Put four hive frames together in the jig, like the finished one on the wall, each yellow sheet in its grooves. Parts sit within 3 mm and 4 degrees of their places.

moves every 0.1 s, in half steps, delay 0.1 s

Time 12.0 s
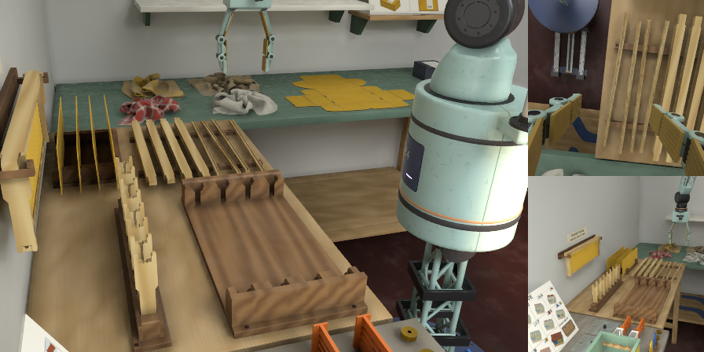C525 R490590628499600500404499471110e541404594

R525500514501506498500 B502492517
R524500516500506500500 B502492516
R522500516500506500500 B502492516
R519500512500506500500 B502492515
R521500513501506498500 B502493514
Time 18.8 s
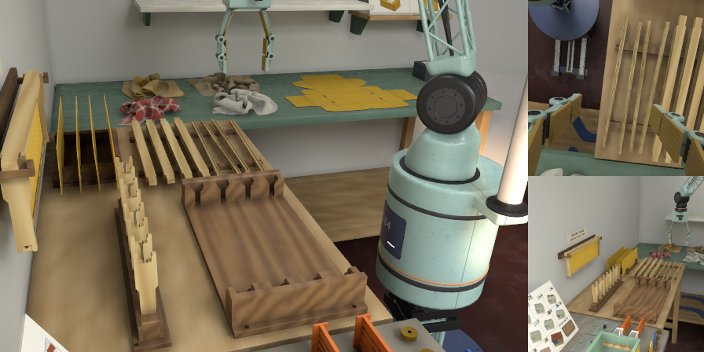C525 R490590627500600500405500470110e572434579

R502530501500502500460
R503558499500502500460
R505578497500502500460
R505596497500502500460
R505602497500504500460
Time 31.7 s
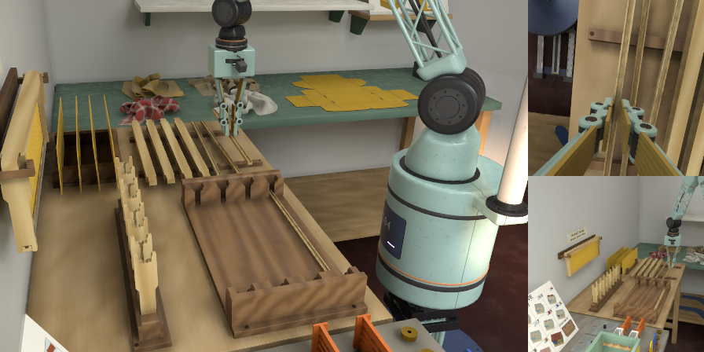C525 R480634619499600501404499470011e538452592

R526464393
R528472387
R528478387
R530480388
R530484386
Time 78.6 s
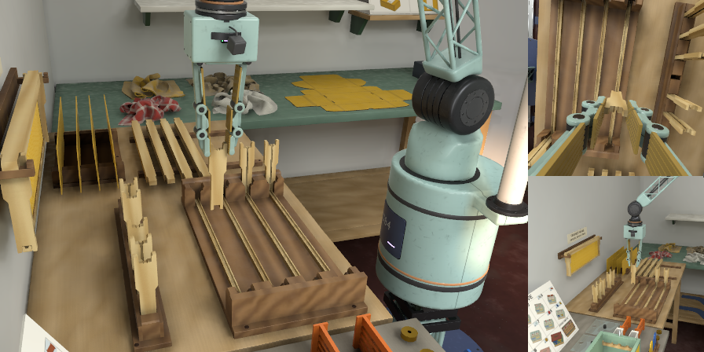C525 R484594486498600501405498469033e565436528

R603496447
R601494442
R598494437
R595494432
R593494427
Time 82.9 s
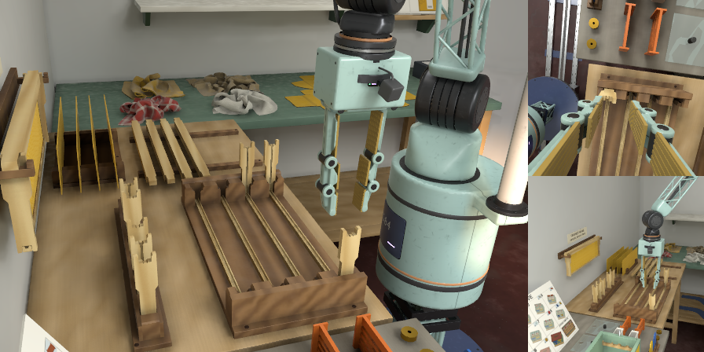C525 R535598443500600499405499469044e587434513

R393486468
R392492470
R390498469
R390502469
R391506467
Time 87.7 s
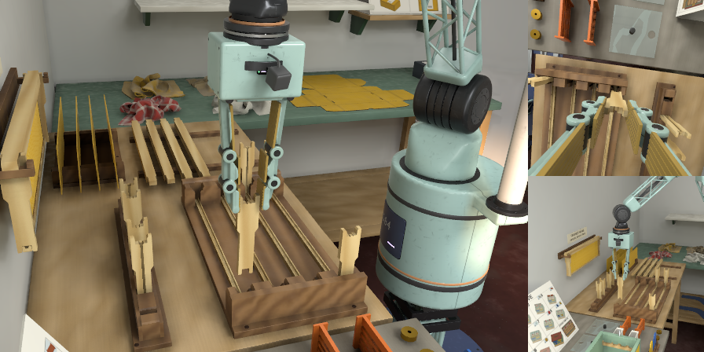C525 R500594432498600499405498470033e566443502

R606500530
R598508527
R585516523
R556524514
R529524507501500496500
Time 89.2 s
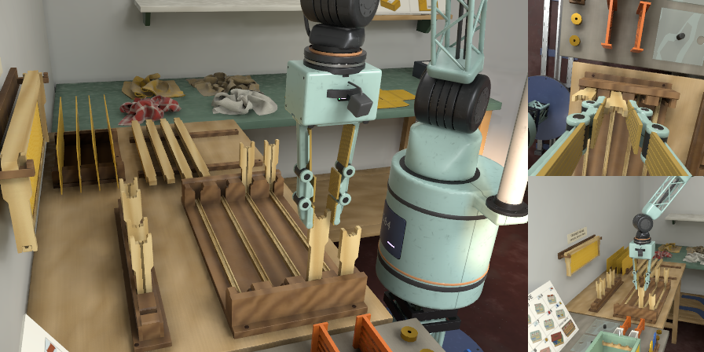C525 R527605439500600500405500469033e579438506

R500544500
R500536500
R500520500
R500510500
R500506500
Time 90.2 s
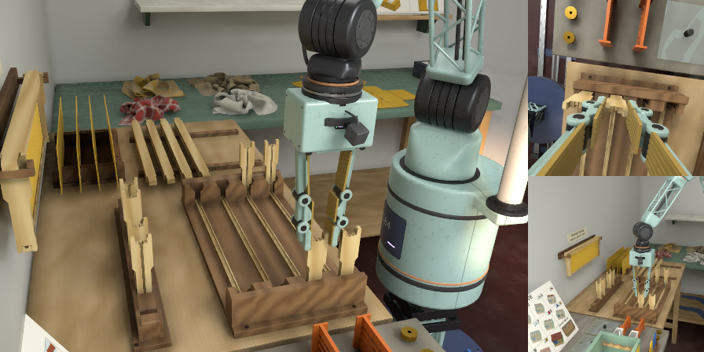C525 R527615439500600500405500469033e574441500

hold
R500498500
R500486500
R500470500
R499448502
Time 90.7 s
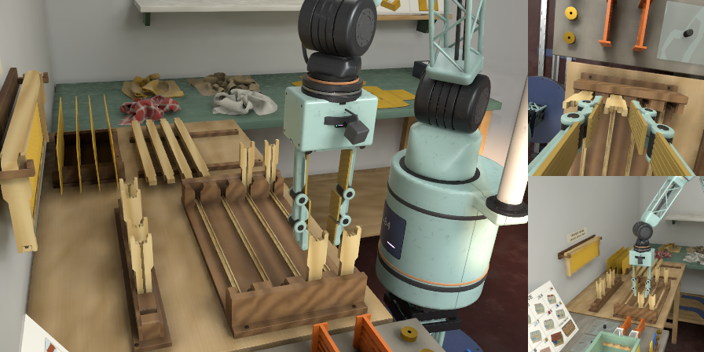C525 R527613439500600500405500469044e575441500

R492432499
R471430499
R445440495501500498503
R418456493
R402470492
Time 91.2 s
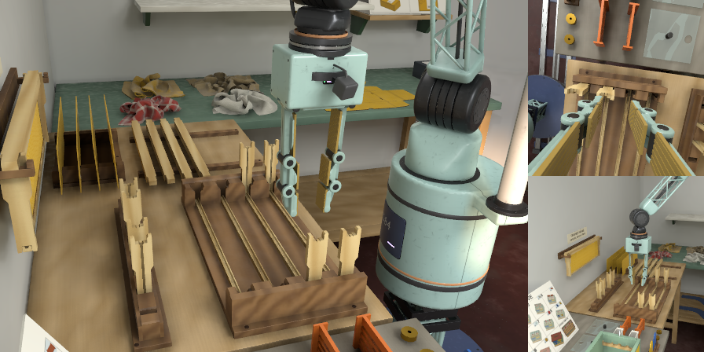C525 R519597439500600499405500469044e578437508

R390486490
R387494491501500503500
R387502491
R389504492
R387508491
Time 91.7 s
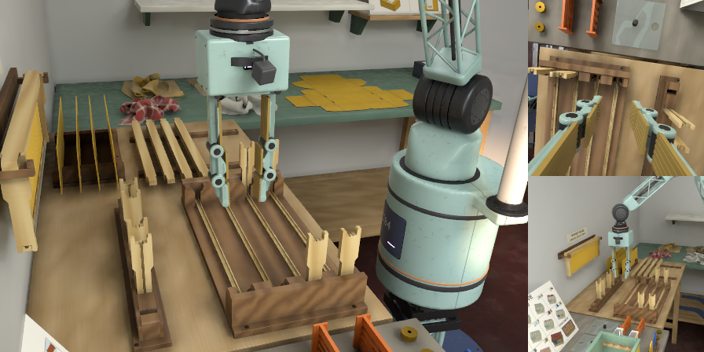C525 R491594437502600500405502469047e564443504

R387512491
R387516491
R391522492
R401530494
R414538493
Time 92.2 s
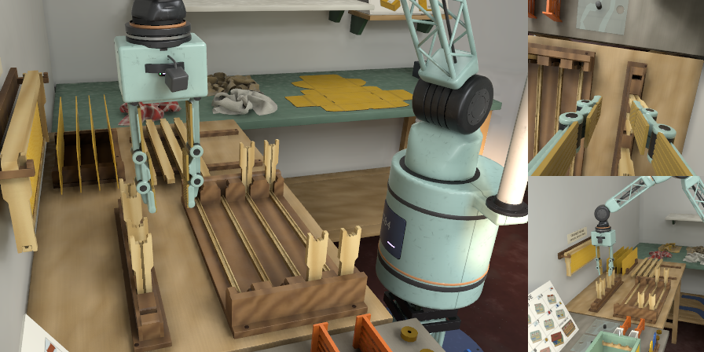C525 R463597435502600500405502469047e545453498

R445538495
R473532498
R492518499
hold
hold
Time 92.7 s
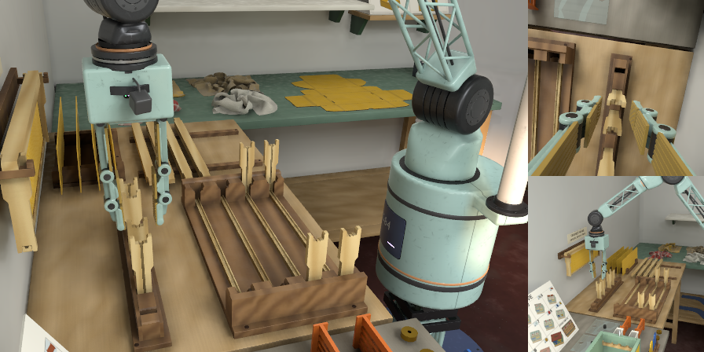C525 R453604435501600500405501469047e535461495

R500500500
R498504499
R500512500
R500522500
R500536500
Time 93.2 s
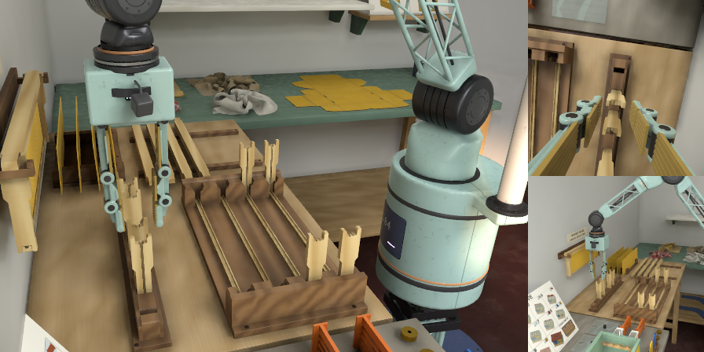C525 R453606435500600500405500469047e535460494

R500544500
R500542500
R500530500
R500516500
R500508500499500502460
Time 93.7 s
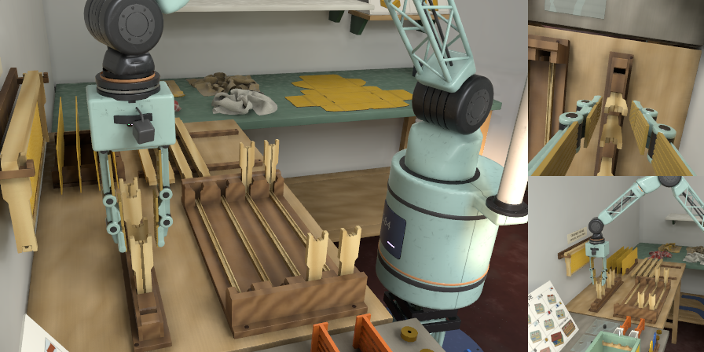C525 R453615435500600500405500469047e532464492

R500504500500500500460
R500502500500500500460
R500502500500500500465
hold
hold
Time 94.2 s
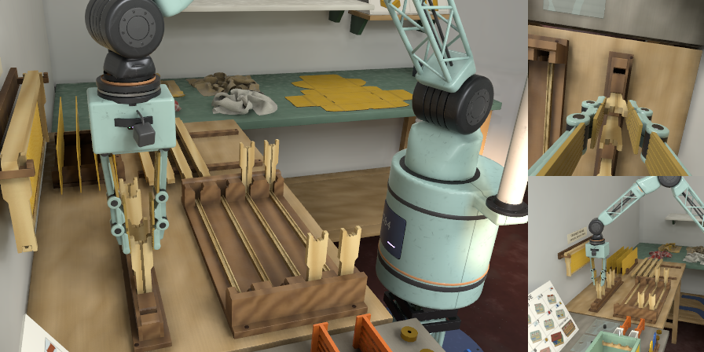C525 R453616435500600500405500469033e532464492

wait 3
R499488502
R499470502
R500446500
R503434503
R515438518
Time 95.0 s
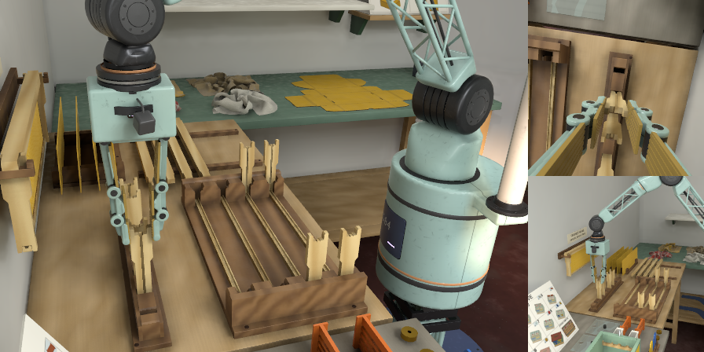C525 R453610435499600500405499469033e534462494

R531446535
R551460558
R568470576
R576480585
R575488587
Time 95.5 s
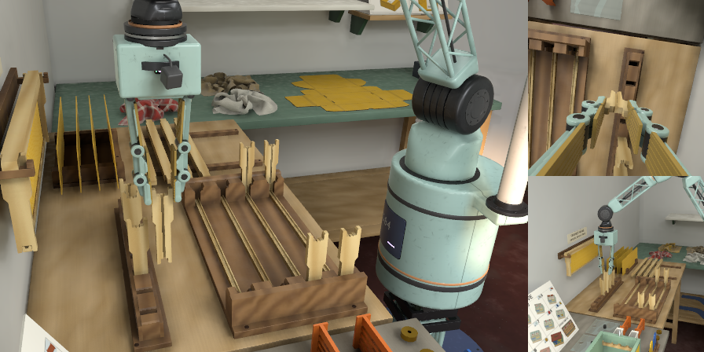C525 R463597446498600499405498469033e546450504

R572492590
R567492593
R559492599
R549492602
R537494608
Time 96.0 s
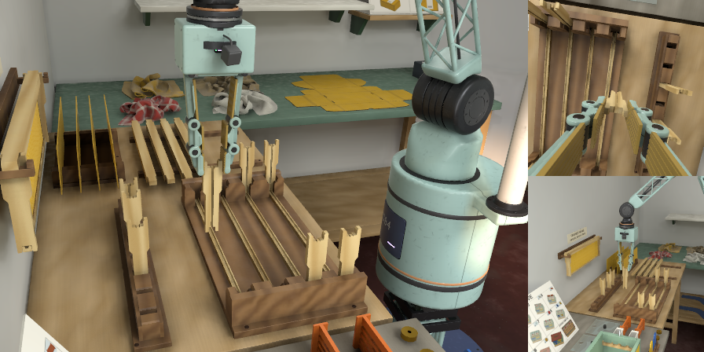C525 R481595469498600499405498469033e563439520

R523494612
R508494614
R499494615
R486494615
R476496614
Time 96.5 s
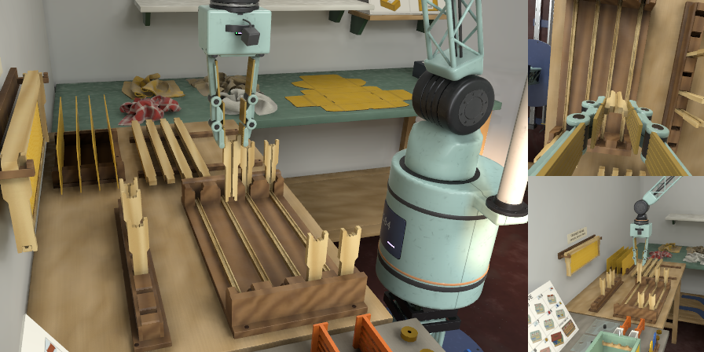C525 R487593498500600498405499469033e572433535

R472498613
R472502613
R473512605
R475522593
R482528562
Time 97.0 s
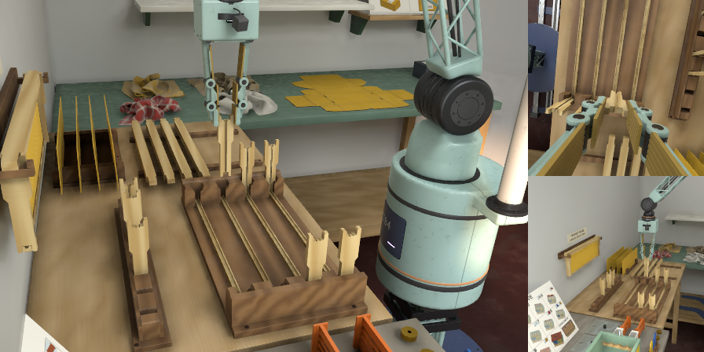C525 R482593527500600497405499469033e571433545

R492528533
R496518511
hold
hold
hold
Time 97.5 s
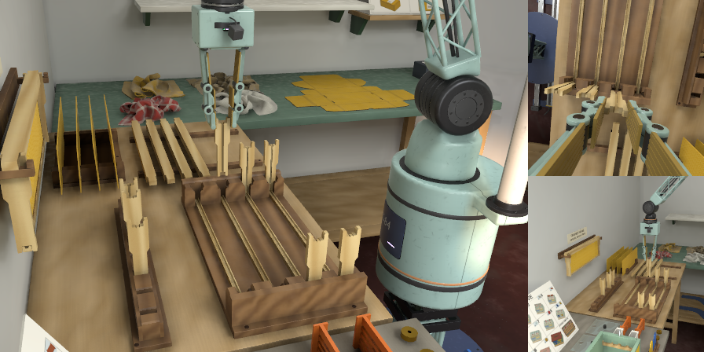C525 R480598536500600500405500469033e566434547

R498512499
R498524499
R498532499
R502534501
R500544500
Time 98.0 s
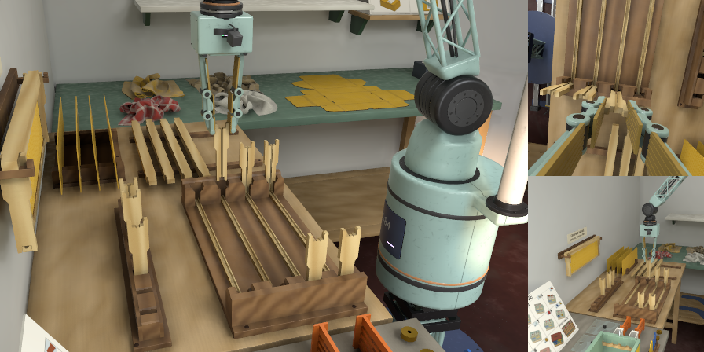C525 R479602536500600500405500469033e563435546

R500550500
R500544500
R500534500
R500520500
R500510500
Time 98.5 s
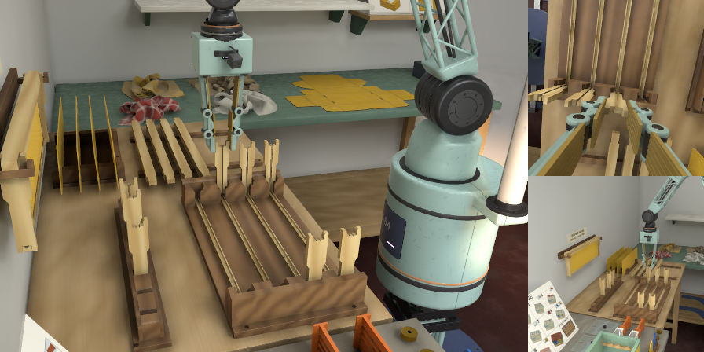C525 R480613536500600500405500469033e555438545

R500506500
R500506500
hold
hold
R500502500500500500510
hold
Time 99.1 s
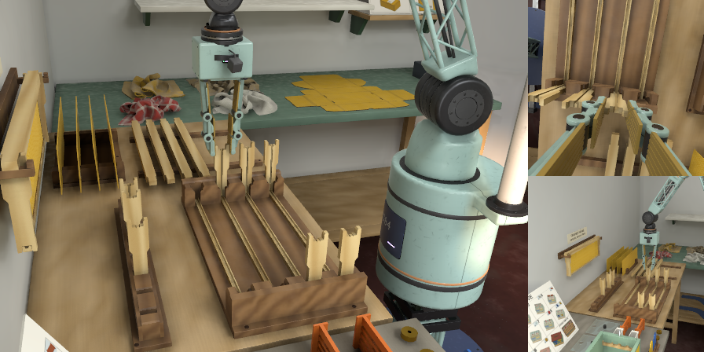C525 R479615536500600500405500469033e554439545

hold
R500498500
R502484501
R500468500
R499446497
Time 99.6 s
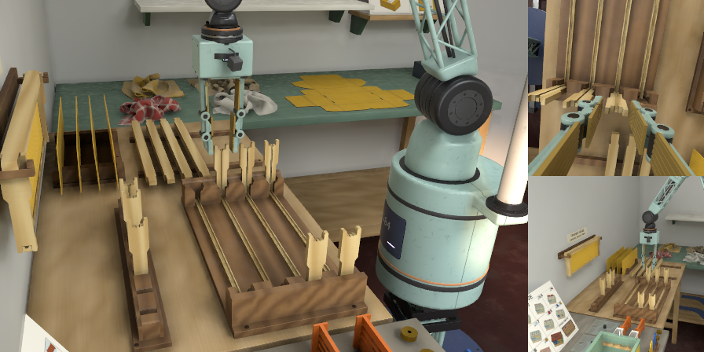C525 R480613536500600500405500469044e555438545

R492428491
R480426477
R462438456500500500503
R443460436
R433474422
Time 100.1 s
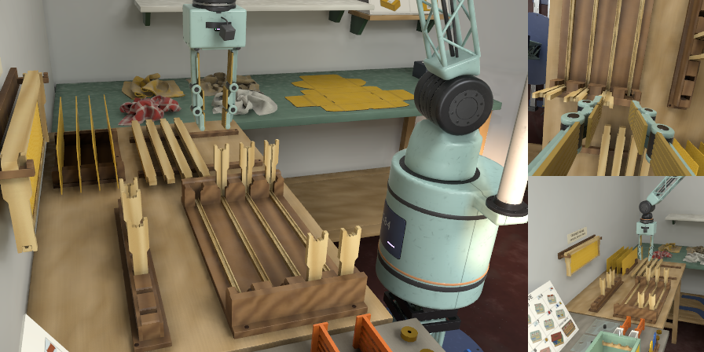C525 R474596529499600500405499469046e564435545

R422490414
R422498414
R422506414
R424510415
R425516413
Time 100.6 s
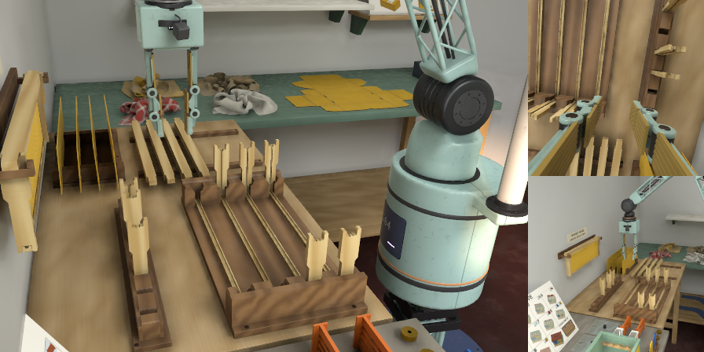C525 R454594508501600502405501470047e549442535

R426522415
R432532424
R443538436
R462540456
R482534477
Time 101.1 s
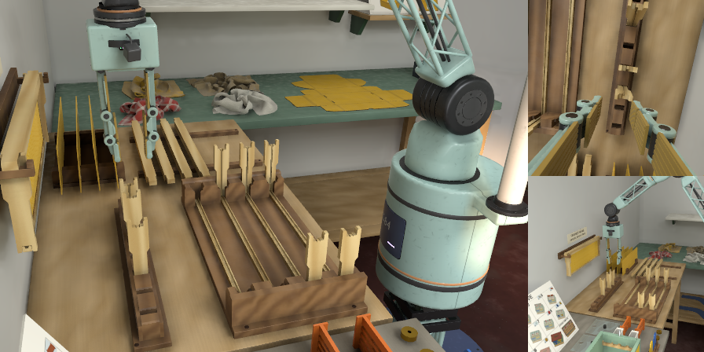C525 R437601490501600502405501469047e532453523

R496520494
R498508499
R500502500497500501500
hold
R500502500
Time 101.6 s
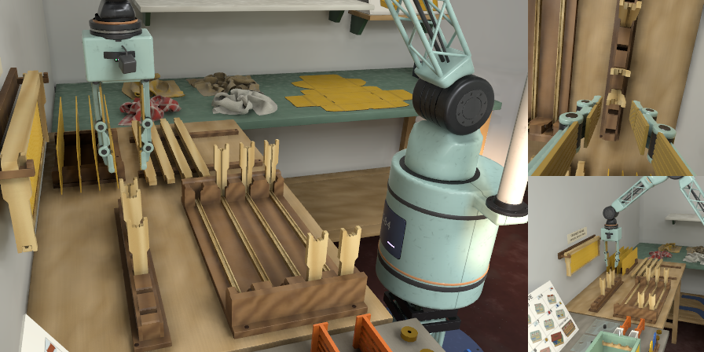C525 R436604488500600500405500469047e529455522

R500510500
R500522500
R500536500
R500544500
R500542500
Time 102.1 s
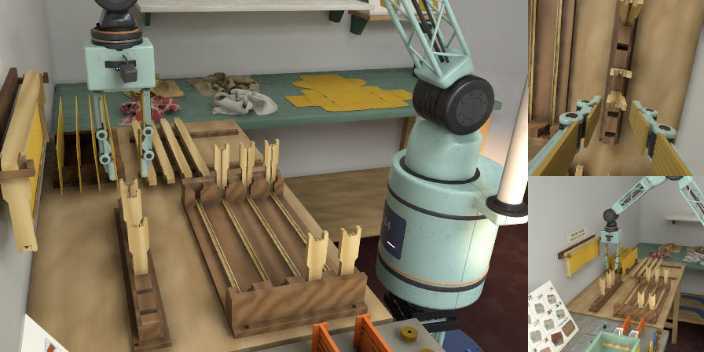C525 R436610488500600500405500469047e527456521

R500530500
R500516500
R500508500500500500460
R500504500500500500460
R500502500500500500460
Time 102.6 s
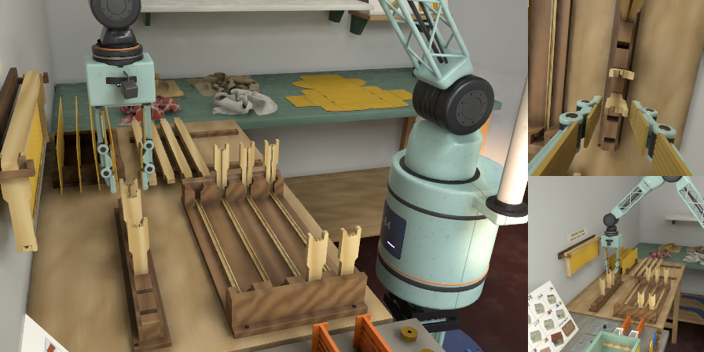C525 R436616488500600500405500469045e524459520

R500502500500500500460
hold
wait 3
R500488500
R500470500
R500446500
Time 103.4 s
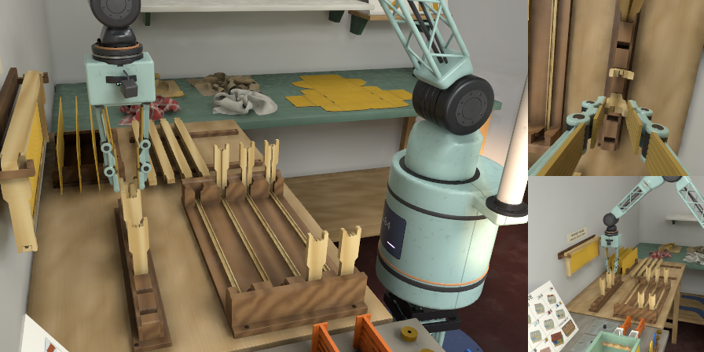C525 R436614488500600500405500469033e524459520

R501434503
R513434519
R525442540
R540454565
R553464582
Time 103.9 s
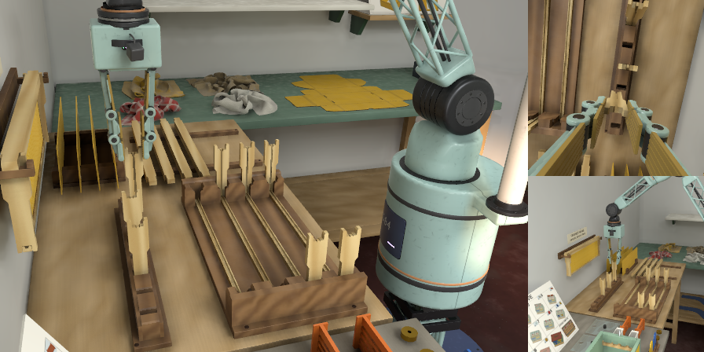C525 R439599493499600500405499469033e533452525

R561474593
R562480595
R562488595
R560496595
R556506587
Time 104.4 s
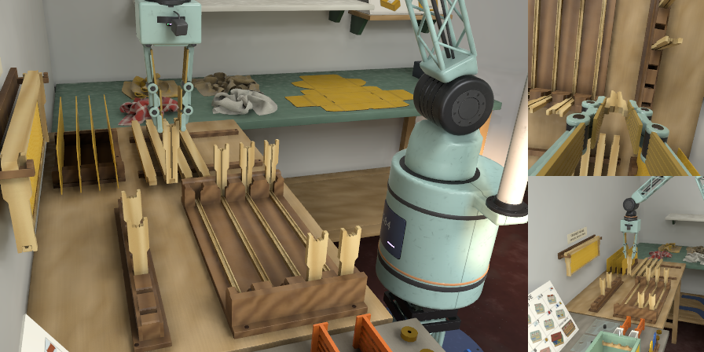C525 R455593517499600498405498469033e549441538

R549514577
R532522550
R517526526
R504520508
hold
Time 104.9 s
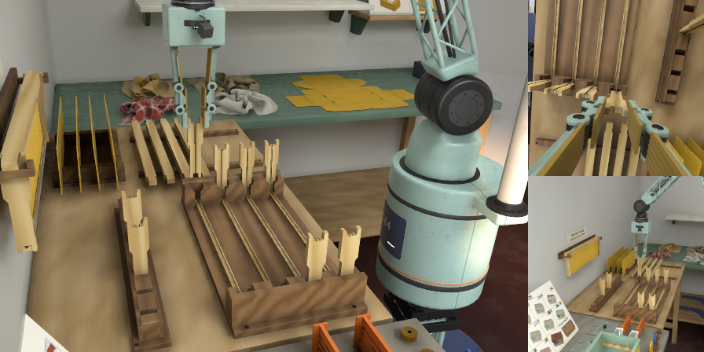C525 R465598531500600499405500470033e556438545

hold
R500512500
R500524500
R500534500
R500536500
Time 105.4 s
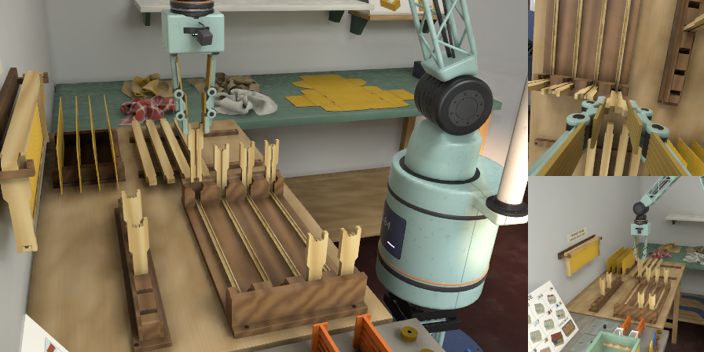C525 R465601531500600500405500469033e553439544

R500544500
R500548500
R500544500
R500534500
R502520501
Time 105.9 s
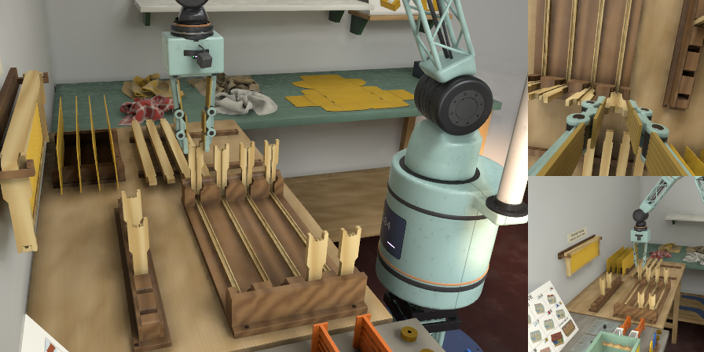C525 R465613531501600500405501469033e546442543

R500512500
R500506500
R500504500
hold
R500504500
hold
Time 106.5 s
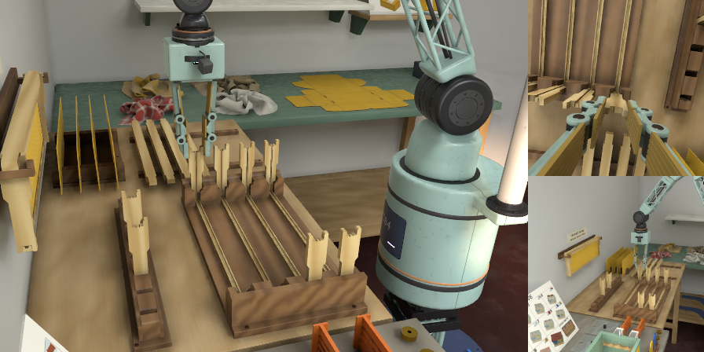C525 R465615531500600500405500469033e544443543

hold
R500502500500500500510
hold
R500500500
R500496500
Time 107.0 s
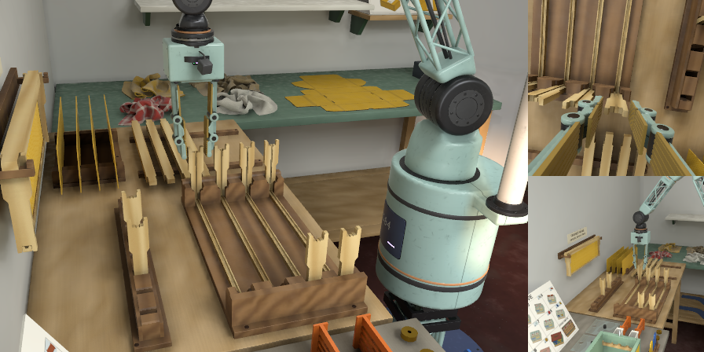C525 R465615531500600500405500469044e544444543

R500486500
R501472498
R501448498
R498430493
R489426475
